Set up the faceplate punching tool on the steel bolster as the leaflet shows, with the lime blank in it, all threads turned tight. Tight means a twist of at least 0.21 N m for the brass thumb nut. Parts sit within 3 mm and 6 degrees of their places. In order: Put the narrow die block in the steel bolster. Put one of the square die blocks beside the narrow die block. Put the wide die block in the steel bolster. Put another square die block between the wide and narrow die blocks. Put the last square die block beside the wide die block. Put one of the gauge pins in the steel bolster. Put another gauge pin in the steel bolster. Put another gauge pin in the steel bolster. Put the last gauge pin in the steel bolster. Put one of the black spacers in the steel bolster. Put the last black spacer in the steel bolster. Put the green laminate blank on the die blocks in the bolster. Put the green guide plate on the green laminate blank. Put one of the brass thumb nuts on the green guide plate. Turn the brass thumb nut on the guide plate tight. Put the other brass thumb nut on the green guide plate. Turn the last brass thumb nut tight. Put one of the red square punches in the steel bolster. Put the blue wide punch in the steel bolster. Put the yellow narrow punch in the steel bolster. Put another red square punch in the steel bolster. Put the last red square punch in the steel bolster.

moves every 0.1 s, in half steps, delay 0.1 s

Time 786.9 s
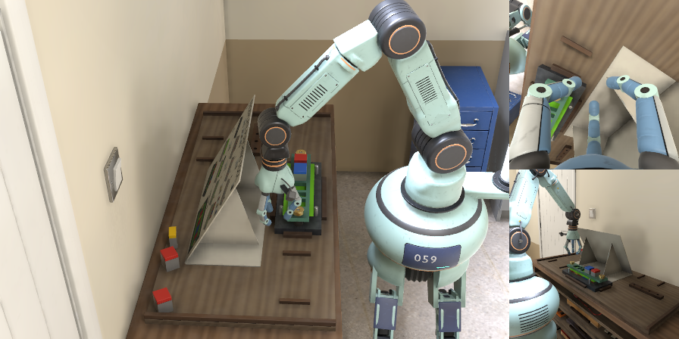C534 R501758583500600500401500510043t500470647i526515646m474515646e568639593

B544492500
B535494500
B525495500
B515497499
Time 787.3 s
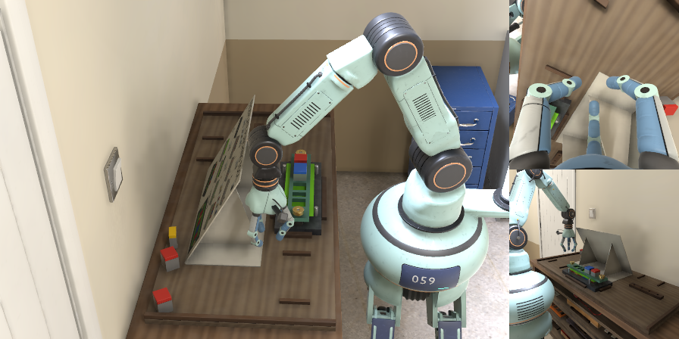C534 R496758565500600500401500510043t500470647i526515646m474515646e562639573

hold
hold
R496500483500496500500 B500500500
R488502459500492500500
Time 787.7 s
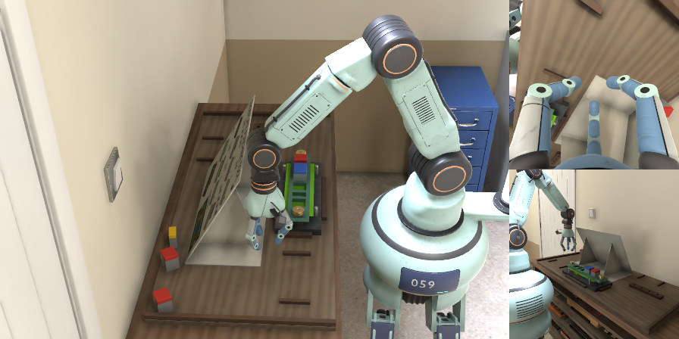C534 R495758563500600500401500510043t500470647i526515646m474515646e561639569

R477502430500486500500
R465502417500480500500
R444502419500478500500
R423500430500478503500
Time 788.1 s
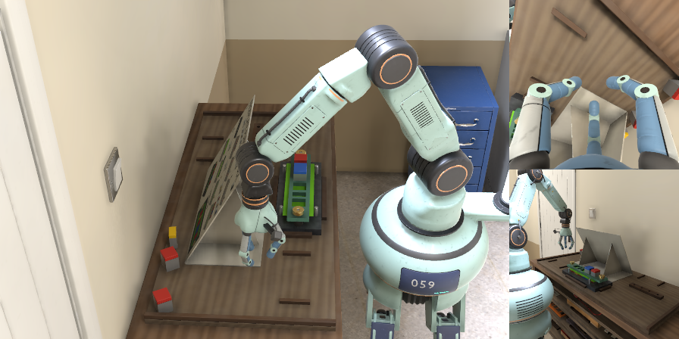C534 R490758550500600501400500500043t500470647i526515646m474515646e557642564

R409498454500482503500
R399498480503486503500
R395498501503488503500
R393496516502490504500
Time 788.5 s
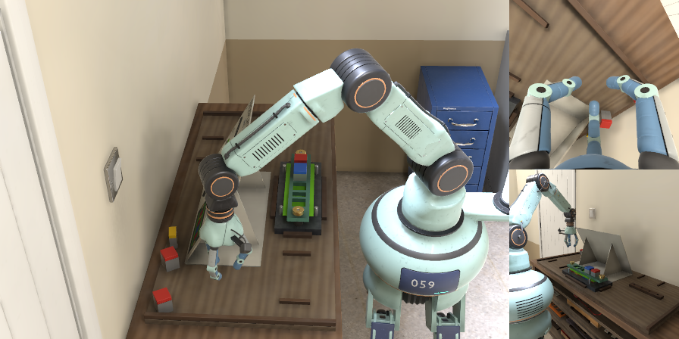C534 R468758540499600502401499485043t500470647i526515646m474515646e544652559

R396496530502494504500
R405500541503496506500
R423504551
R440506559
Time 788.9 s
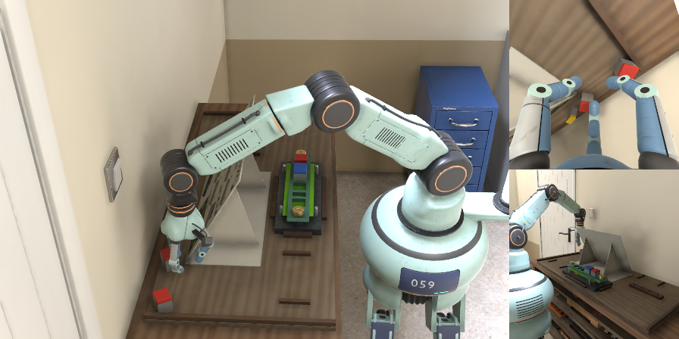C534 R447758547497600504402497480043t500470647i526515646m474515646e530665561

R459506565501502501500
R472508572503504503500
R483510574500506503500
R490510575500506503500
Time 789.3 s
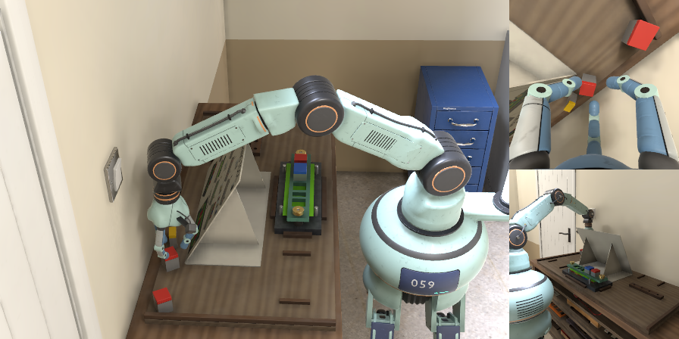C534 R438759562496600505402497482043t500470647i526515646m474515646e524671568

R496512575501506501500
R499512575500508500500
R497512574500508500500
R499510569500506500500
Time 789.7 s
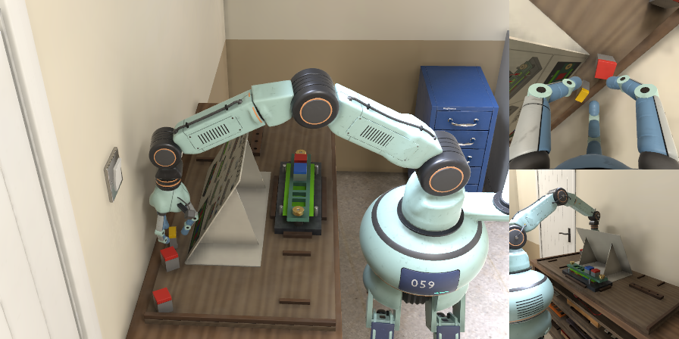C534 R437762578496600505401496488043t500470647i526515646m474515646e522671575

R498508552500504500500
R500506535500504500500
R501504517
hold
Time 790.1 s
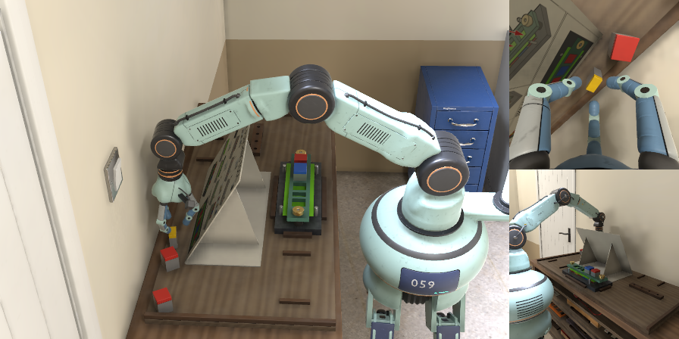C534 R437763588496600505400496491043t500470647i526515646m474515646e522671581

hold
R490510505501500501500
R483520509
R482522511
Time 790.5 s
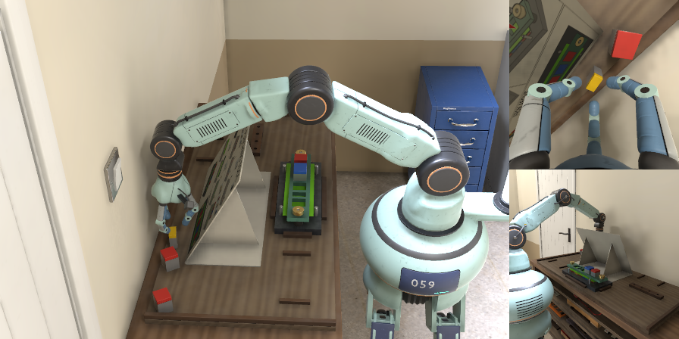C534 R437764589495600505400496491043t500470647i526515646m474515646e521672581

R485520508
R492518503
R497518500
R500516500
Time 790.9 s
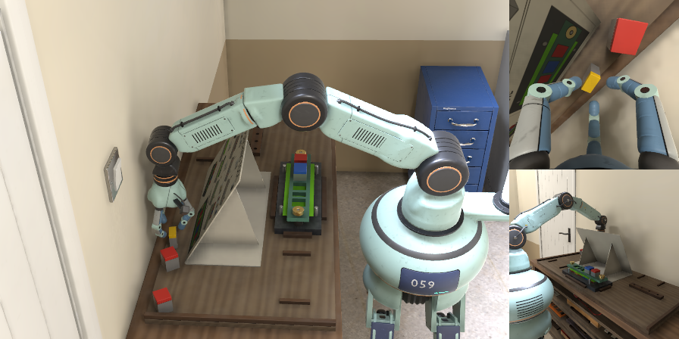C534 R433769590495600505400496491043t500470647i526515646m474515646e518677582

R500514500
R500514500
R500516500
R500516500
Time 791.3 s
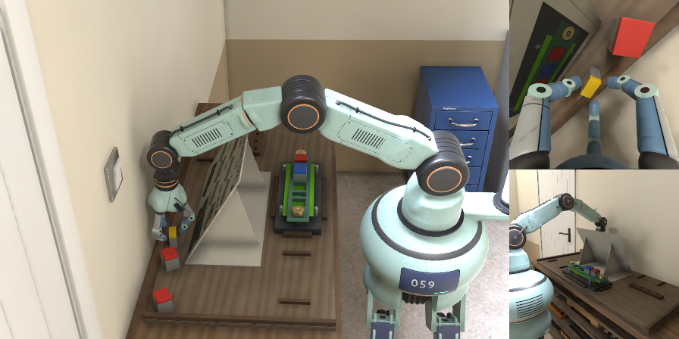C534 R433773590495600505401496491043t500470647i526515646m474515646e517678582

R500514500
R500508500
hold
hold
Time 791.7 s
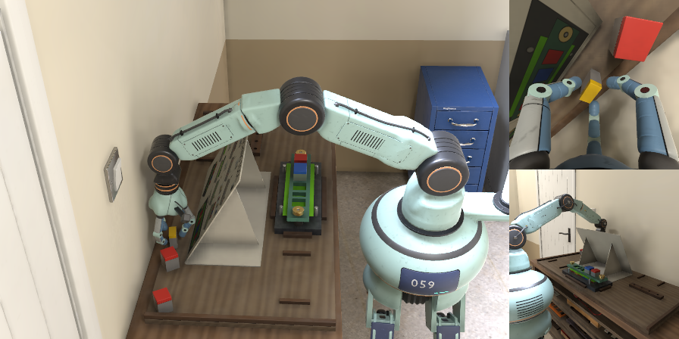C534 R433775590495600505401496491043t500470647i526515646m474515646e517679582

Rt500512500i490494500m510494500
hold
Rt500512500i490494500m510494500
Rt500502498i497499498m503498498
Rt500512493i488492492m512492492
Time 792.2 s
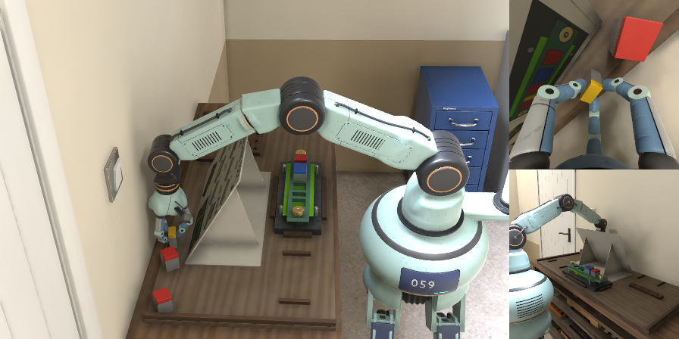C534 R434775590495600505401496491026t500479648i518511647m482511647e517679582

Rt500522487i478485483m522485483
Rt500525485i475484480m526484480
Rt500525485i483485486m517485486
Rt500526485i483485486m517485486
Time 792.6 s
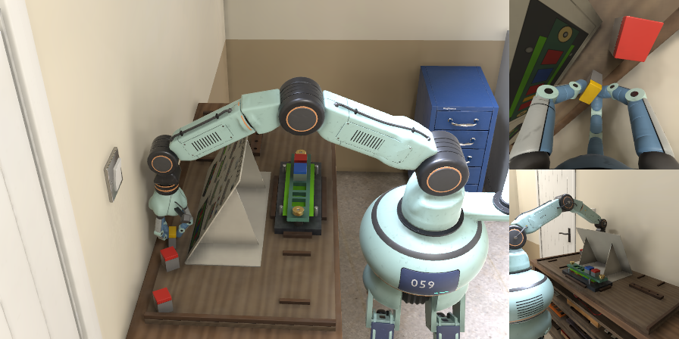C534 R433775590495600505401496491012t500480646i506509640m494509640e517679582

Rt500526486
Rt500525486m517484486
hold
hold
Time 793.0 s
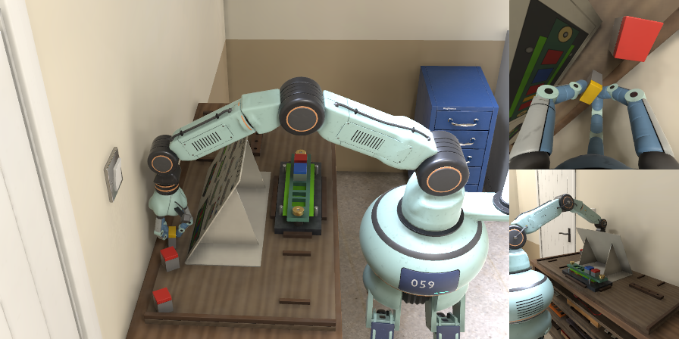C534 R433775590495600505401496491012t500481646i506509641m494509641e517679582

R501486499
R504470498
R508454497
R512446492
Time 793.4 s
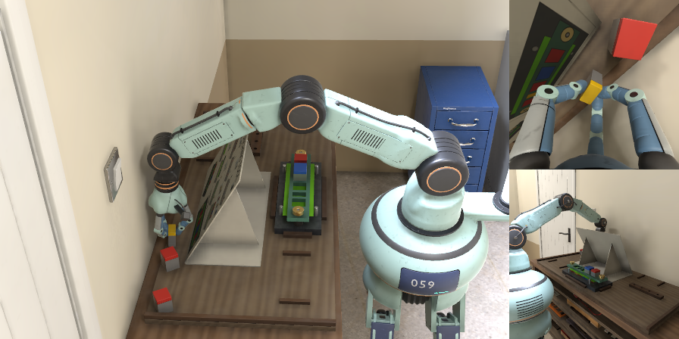C534 R434772590495600505401495491011t500480646i506509641m495509641e518677582

R510446480500508500500
R508456464500520500500
R506470440499538501500
R505478418497554503500
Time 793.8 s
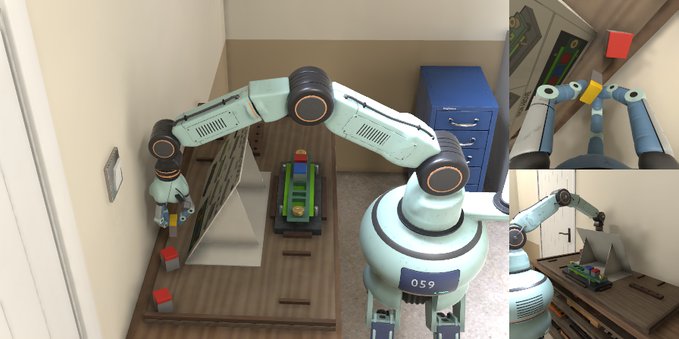C534 R436762586495600506400495498011t500480646i506509641m495509641e521672580

R514484405496562502500
R528486401494564503500
R547490405494560503500
R564492415496552502500
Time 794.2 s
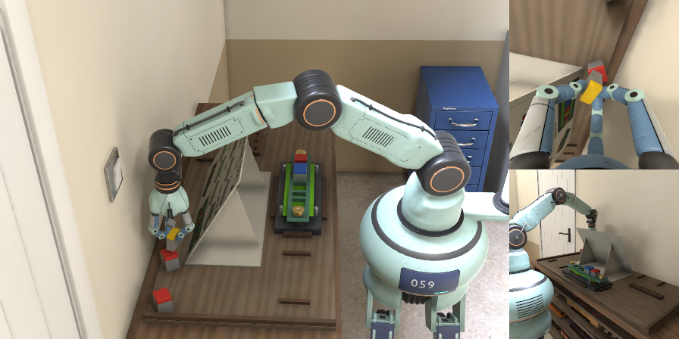C534 R439758566495600505409494541011t500480646i506509641m495509641e525669571

R579494429496542499500
R591498440496532499500
R596500449496526499500
R599500458496522496500
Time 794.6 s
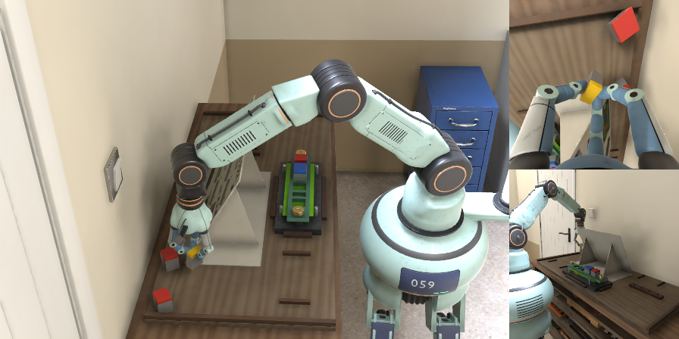C534 R456757550496600504427494568011t500480646i506509641m495509641e536659563

R602500463496520496500
R604500473496522496500
R605500496497526497500
R601498523498528496500
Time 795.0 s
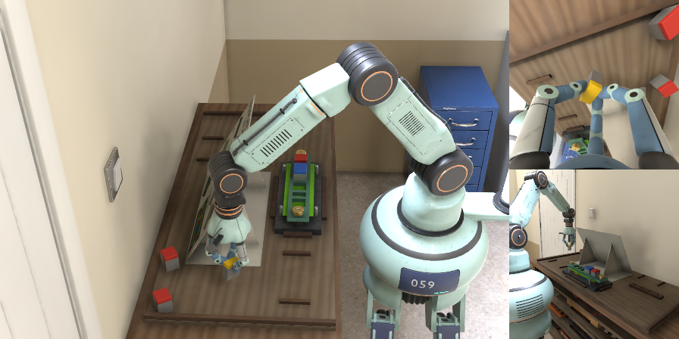C534 R478758542498600502440497580011t500480646i506509641m495509641e550648560

R587496553498528496500
R568494579498528496500t500525487m517483485
R551494596501524496500
R537494602501522496500
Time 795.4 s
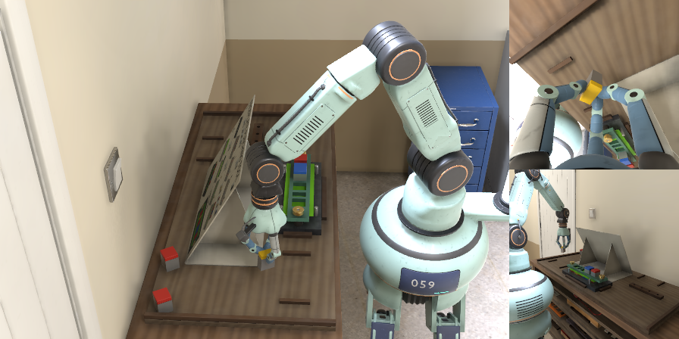C534 R497758552500600501458499591011t500480646i506509641m495509641e563639565

R530494606503522497500t500525486m517484486
R527492609503520497500
R526492608503520497500
R526494608503520497500
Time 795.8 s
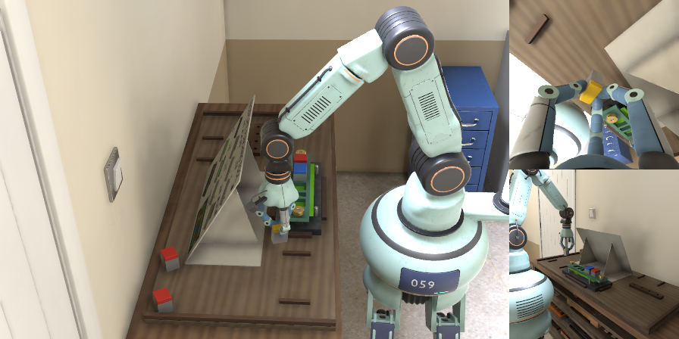C534 R504757571502600501472499596011t500480646i506509641m495509641e568636573

R527494609504520498500
R529492608504520498500
R527492606504520498500
R526494608503520497500
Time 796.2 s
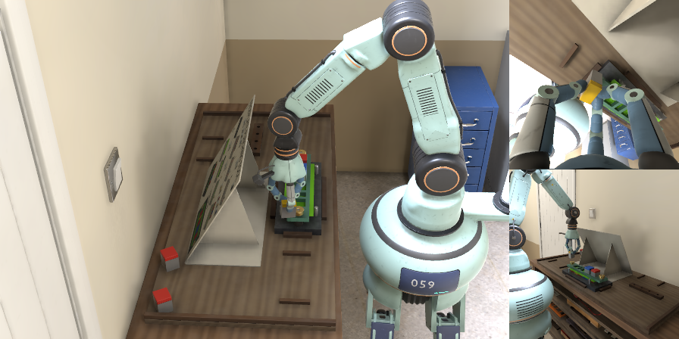C534 R511755597503600502489499599011t500480646i506509641m495509641e571634580

R525494602503520497500
R524498595506518497500
R519508577504514498500
R514516556503510500500
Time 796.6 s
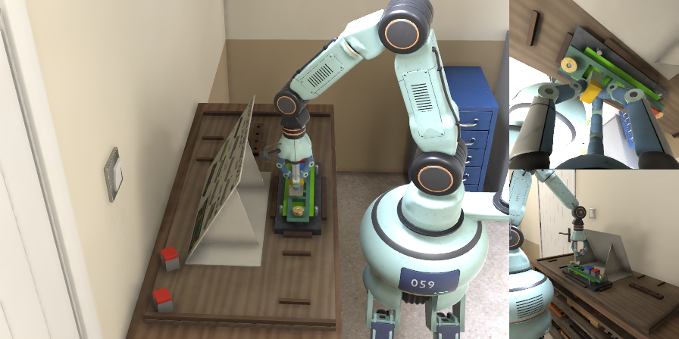C534 R517755619505600502504497600011t500480646i506509641m495509641e571634587

R505524529
R500526511
R499518501501500499500
hold
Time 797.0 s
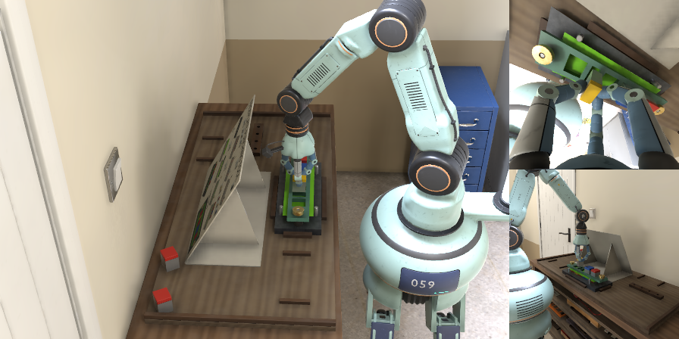C534 R519759626505600503508497600011t500480646i506509641m495509641e567635591

R500498500
hold
R500498500501500499500
R499500499504500493500
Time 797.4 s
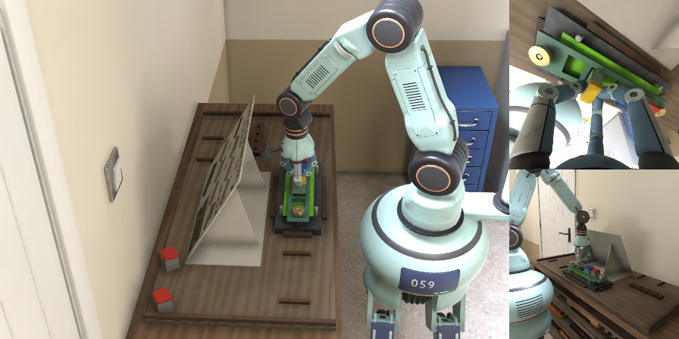C534 R519760626506600504508496600011t500480646i506509641m495509641e566635592

R497502497509502487500
R496504496509502487500
R497504494508500488500
R500506497504500493500
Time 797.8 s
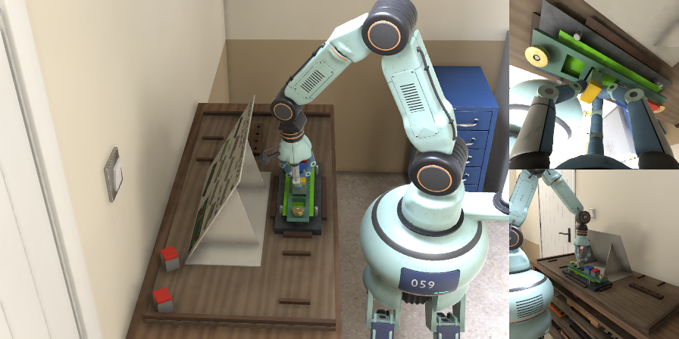C534 R519761626513599509509490599011t500480646i506509641m495509641e563637591

R499506499
R497504497
R495502493
R497502497497500503500
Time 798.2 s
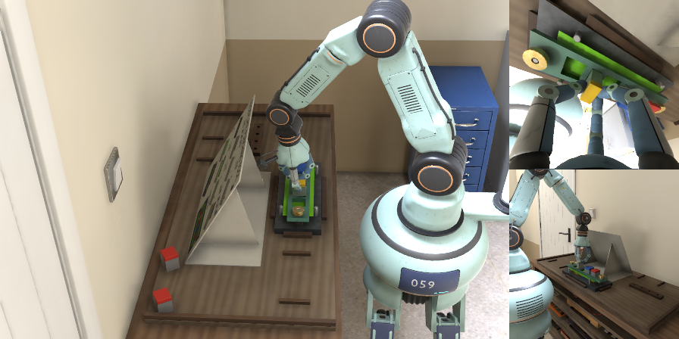C534 R518762625516598510508488599011t500480646i506509641m495509641e561638591

R500502503493500505500
R502504504492500506500
R502508504492500506500
R503512506488500508500m517484485
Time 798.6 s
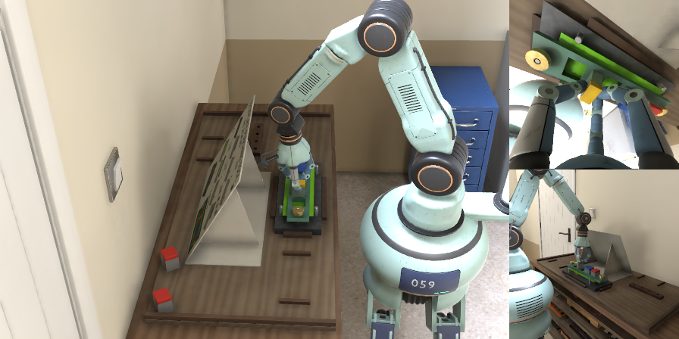C534 R518763625514599507509492599011t500481646i505510641m495509641e561637592

R505514510483500509500
R506514508486500509500
R505510507492500506500t500525486
R503506503
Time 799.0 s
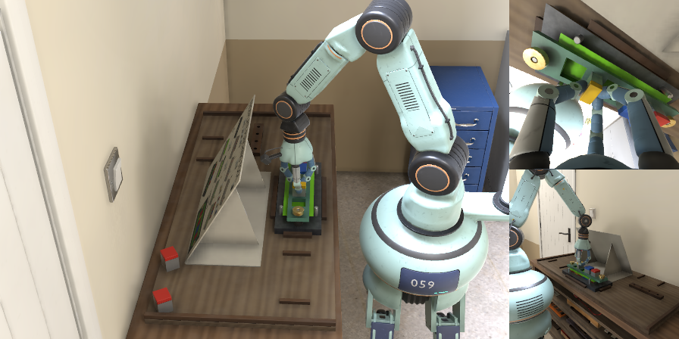C534 R519765627508600497509502600011t500481646i506510641m495510641e562638596

hold
Rm516484485
hold
R501502501t500520490i487488490m513488489
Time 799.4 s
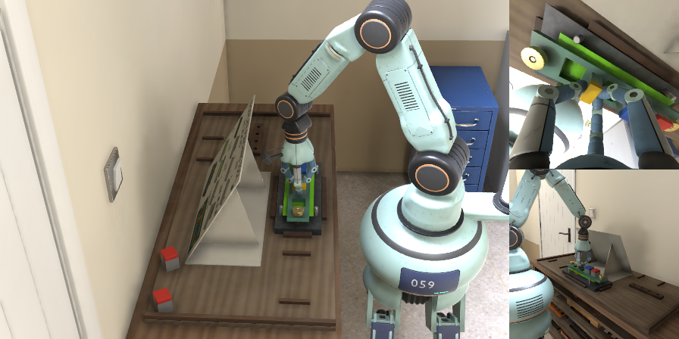C534 R519766627507600495509504600011t500481646i506509641m495509641e561638597

Rt500507497i495496497m505496497
Rt500499500i501500500m499500500
Rt500497500i502502500m497502500
Rt500496499i504502500m496502500
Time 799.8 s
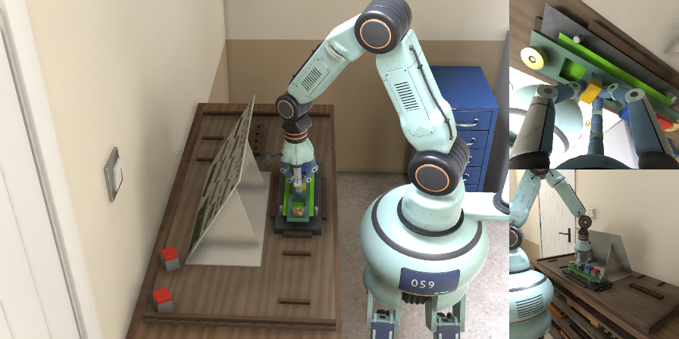C534 R519766627506600495509504600014t500478646i507510642m494510642e561638597

Rt500494500i509503503m489503503
Rt500494500i512502504m488503504
Rt500498501i511502504m488502504
Ri508501502
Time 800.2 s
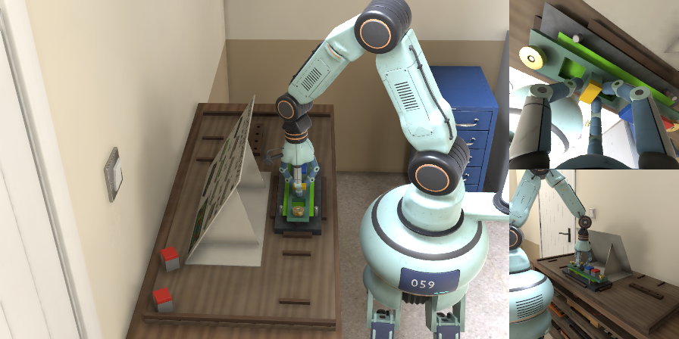C534 R519766627507600495509504600031t500472646i517513644m483513645e561638597

Ri505501501m495500501
Ri503500501
hold
hold
R500482500
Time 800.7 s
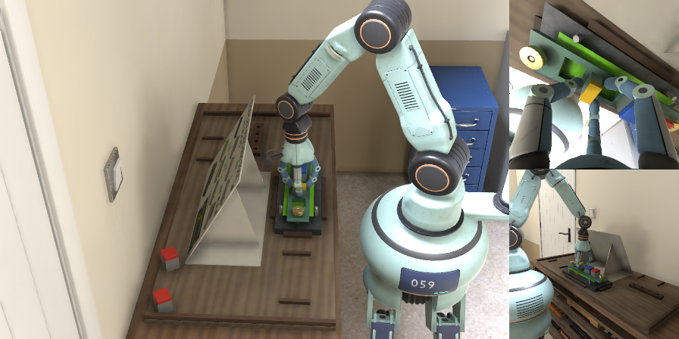C534 R519766627507600495509504600037t500473647i523513646m477513646e561638597

R500460497500498500500
R497444486499486501500
R492438471499470501500t500494500i505503500m494503500
R485458448497450503500t500482500i516509500m484509500
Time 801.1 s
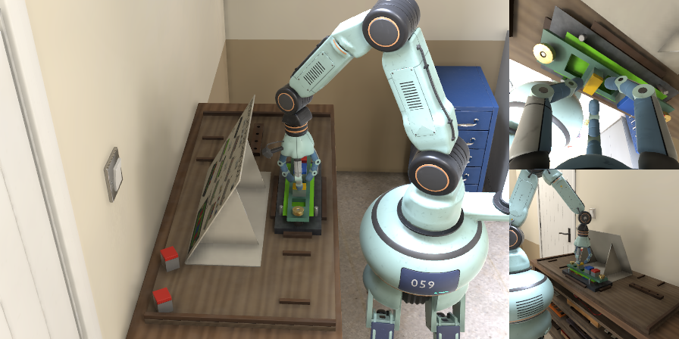C534 R519761626506600495507504600038t500473647i523513646m477513646e566635593

R480486430496432504500t500478500i520512500m480511500
R478502423496422504500
R477508425496422504500i508505500
R477510425496424504500m497502500
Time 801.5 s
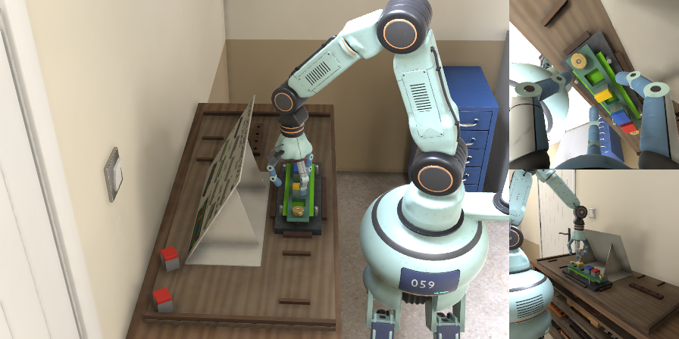C534 R515754612505600496458505591078t500452647i541524647m460523646e570634586

R478512423496422504500t500499500
R478512423496422504500
R477510425497422503500
R477510425497424503500
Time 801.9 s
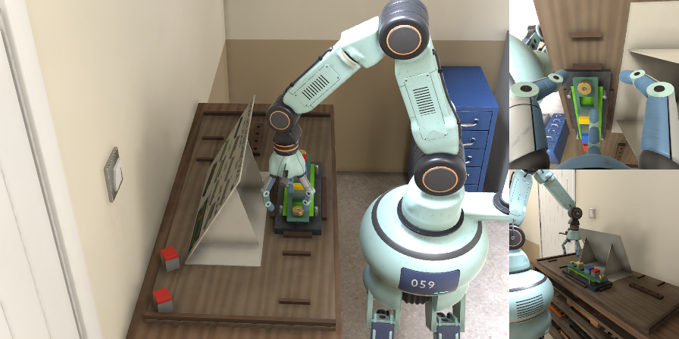C534 R510756596504600497415505552084t500450647i543525647m457525646e569634581

R480510424496424504500
R480510424496422504500
R477510425497422503500
R473510423497422503500
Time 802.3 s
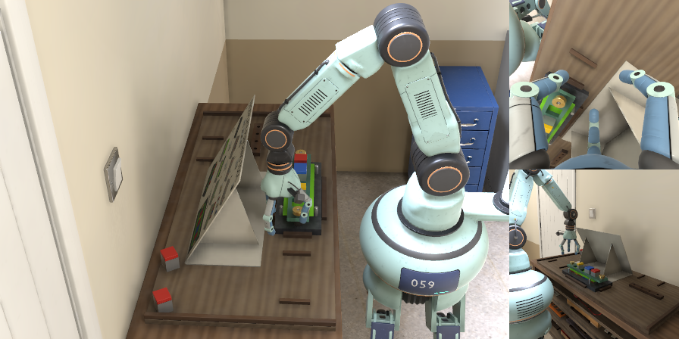C534 R505758579503600498400503496084t500450647i543525647m457525646e566636575

R467510424497422503500
R459510427499424504500
R447512427499422504500
R435510432497426503500
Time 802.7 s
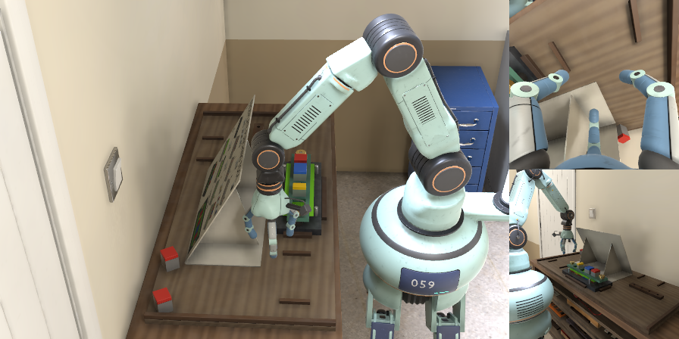C534 R499760565503600499415502447084t500450647i543525647m457525646e561639569

R424510435499430501500
R417508443500436503500
R413508450499442504500
R406506454499446504500
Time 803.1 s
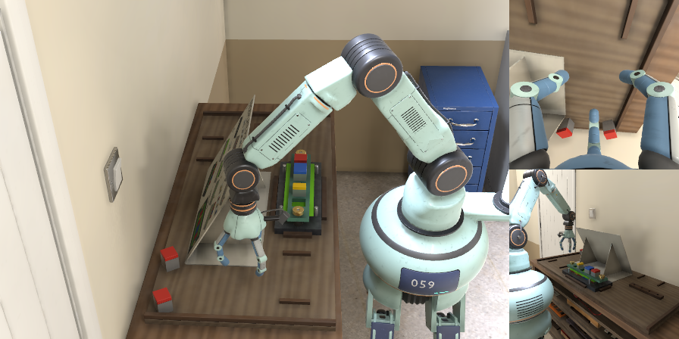C534 R484763550502600500456501410084t500450647i543525647m457525646e549648563

R405506459500450503500
R405508459499452501500
R408508459499452501500
R411506461500454503500
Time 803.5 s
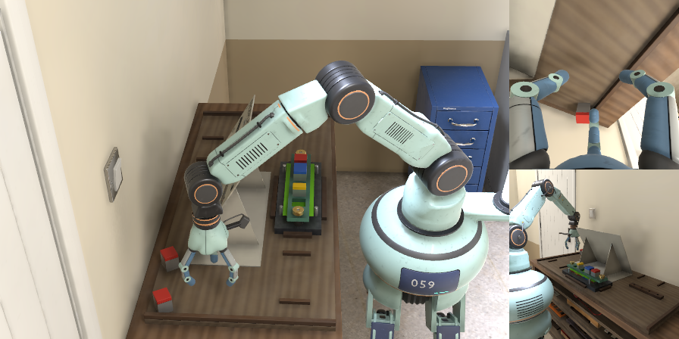C534 R461764539501600500500500400084t500450647i543525647m457525646e535661559

R415506462500456503500
R426508468500462503500
R439512474500470503500
R461514483500480503500
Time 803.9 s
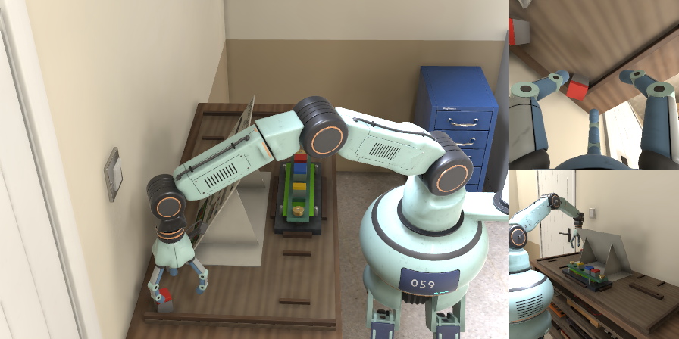C534 R443766531501600501532500405084t500450647i543525647m457525646e523679555

R478516491499490501500
R491510498
R497504500
hold
